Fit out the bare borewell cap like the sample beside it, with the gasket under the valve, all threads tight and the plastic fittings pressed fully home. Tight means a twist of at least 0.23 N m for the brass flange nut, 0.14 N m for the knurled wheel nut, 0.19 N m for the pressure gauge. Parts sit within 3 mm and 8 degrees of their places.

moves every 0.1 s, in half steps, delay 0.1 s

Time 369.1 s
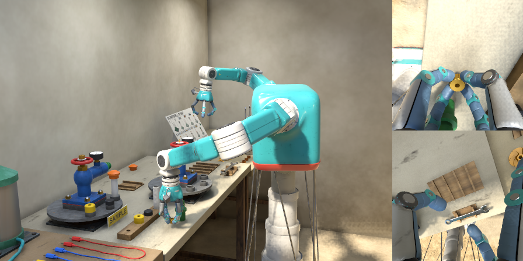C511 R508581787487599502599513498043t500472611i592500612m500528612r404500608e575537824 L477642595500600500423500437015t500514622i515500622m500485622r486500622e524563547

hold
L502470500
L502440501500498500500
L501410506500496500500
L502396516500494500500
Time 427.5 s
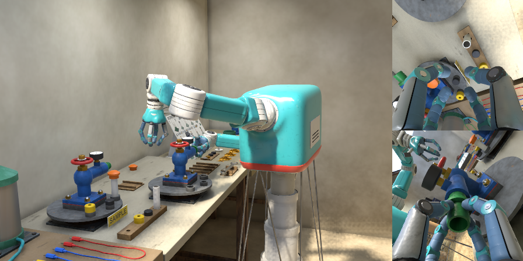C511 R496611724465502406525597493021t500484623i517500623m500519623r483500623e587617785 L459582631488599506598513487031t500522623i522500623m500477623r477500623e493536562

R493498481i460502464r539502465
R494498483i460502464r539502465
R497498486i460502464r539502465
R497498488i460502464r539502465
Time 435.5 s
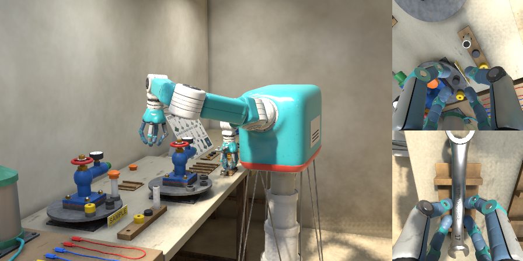C511 R539642762500600500459500591022t500483623i519500623m500518623r482500624e591585812 L459582631488599506598513487031t500522623i522500623m500477623r477500623e493536562

Rt500536467i455500449m500455449r545500448
Rt500535469i456500452m500456452r544500451
hold
Rt500534470r543500452
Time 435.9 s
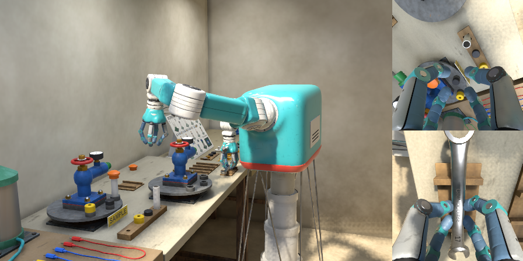C511 R539642762500600500459500591019t500485622i517500622m500517622r484500622e591585812 L459582631488599506598513487031t500522623i522500623m500477623r477500623e493536562

hold
hold
R500470500
R500442500
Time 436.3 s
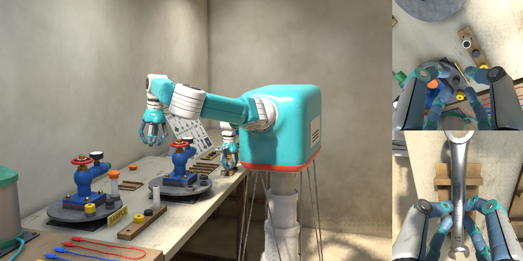C511 R539642762500600500459500591019t500485622i517500622m500517622r484500622e591585812 L459582631488599506598513487031t500522623i522500623m500477623r477500623e493536562

R502414500
R501394498
R500384500
R500382500
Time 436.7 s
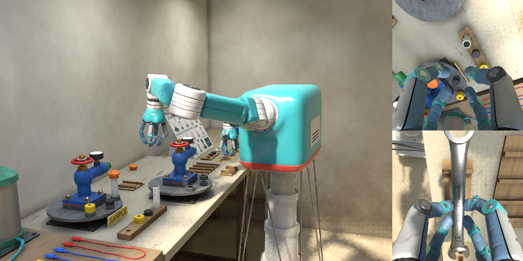C511 R539620762500600500459500591019t500485622i517500622m500517622r484500622e588573815 L459582631488599506598513487031t500522623i522500623m500477623r477500623e493536562

R502380500e482428509
R501382498e483414506
R502384500e488414503
R502392500e496412499 Le500500500
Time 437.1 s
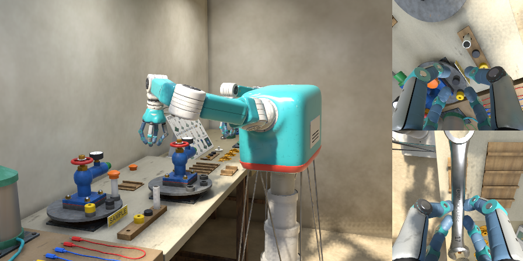C511 R539595762500600500459500591019t500485622i517500622m500517622r484500622e584556816 L459582631488599506598513487031t500522623i522500623m500477623r477500623e493536562

R502414500e497428495
R500438500
R500466500
hold
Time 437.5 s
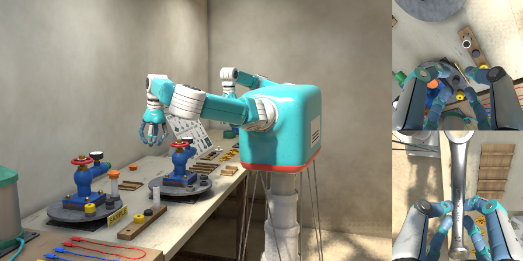C511 R539581762500600500459500591019t500485622i517500622m500517622r484500622e584546816 L459582631488599506598513487031t500522623i522500623m500477623r477500623e493536562

hold
hold
hold
R502498500
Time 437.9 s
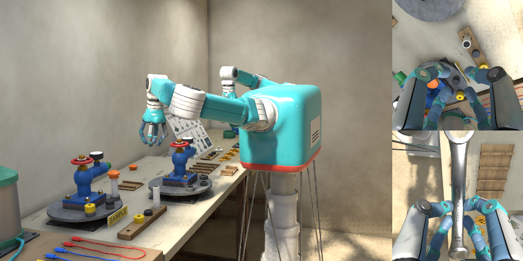C511 R539581762500600500459500591019t500485622i517500622m500517622r484500622e584545815 L459582631488599506598513487031t500522623i522500623m500477623r477500623e493536562

hold
R502498500
hold
hold
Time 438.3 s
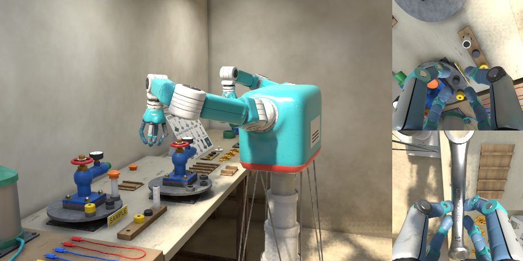C511 R539581762500600500459500591019t500485622i517500622m500517622r484500622e584545816 L459582631488599506598513487031t500522623i522500623m500477623r477500623e493536562

hold
B500500503
B499500510
B499500521
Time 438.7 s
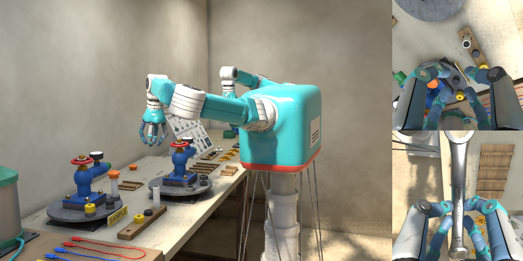C511 R539581762500600500458500591019t500485622i517500622m500517622r484500622e584545816 L459582631488599506598513487031t500522623i522500623m500477623r477500623e493536562

R503496497500498500500 B498501533
B498501543
L501498498 B497503551
R498498499 B497504560
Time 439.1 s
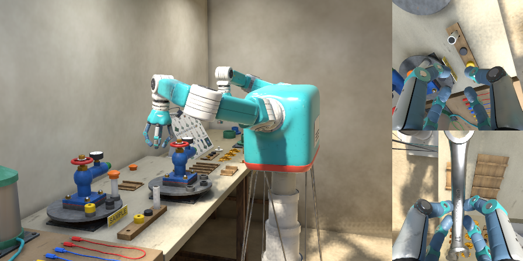C511 R532581757500600500449500586019t500485622i517500622m500517622r484500622e573546815 L466581618487599504599513497031t500522623i522500623m500477623r477500623e504536555

B496505568
L501498498 B496507574
B496509579
B496511583
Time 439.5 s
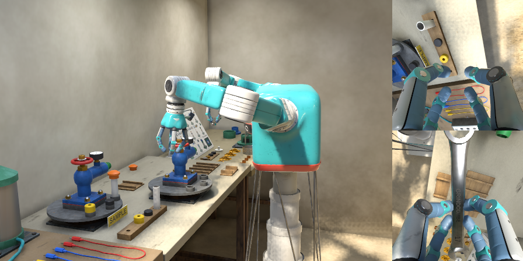C511 R517581744500600500431500573019t500485622i517500622m500517622r484500622e542546809 L483582594487599502597513519031t500522623i522500623m500477623r477500623e538536540

R498498499 B496513584
B496515585
L501496498500498500500 B497518583
B498520580
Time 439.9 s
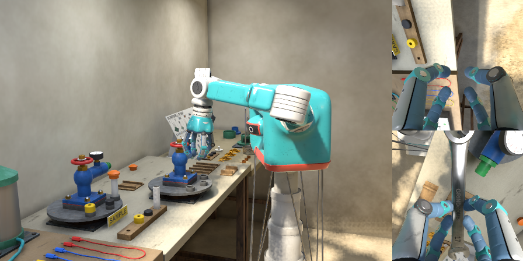C511 R506581730500600500418500558019t500485622i517500622m500517622r484500622e521546801 L502582577487599499592513537031t500522623i522500623m500477623r477500623e563536535

L500498500 B500522576
R500496500 B501523567
B501525554
L499498502 B501527541
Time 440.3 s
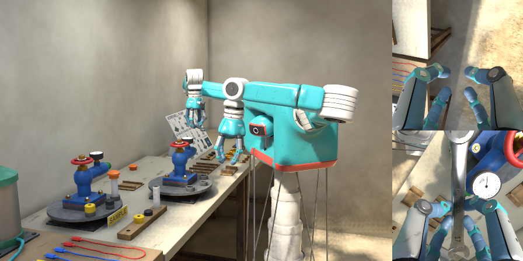C511 R498581713500600500408500540019t500485622i517500622m500517622r484500622e497546785 L526582562487599496582513556031t500522623i522500623m500477623r477500623e595536534

B501528532
B501530520
R500498502 L498498500500502500500 B501531509
hold
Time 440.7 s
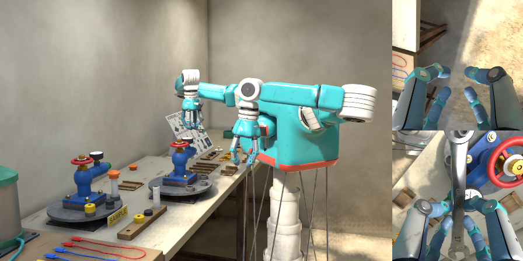C511 R494582706500600500405500532019t500485622i517500622m500517622r484500622e486546776 L534582558488599495577513563031t500522623i522500623m500477623r477500623e608536536

Rt500533471m501456452
hold
hold
hold
